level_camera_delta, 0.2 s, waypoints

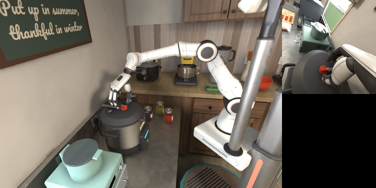R -153 482 827, -1 100 0, -80 -1 -60, 56, tips 21 28 177, 33 105 178, 9 105 178, -14 57 94, -30 55 84. Camera 1600, -3 45 89, 100 7 0

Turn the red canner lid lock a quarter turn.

R499516501500500499501t500500500i500500500m500500500r500500500l500500499
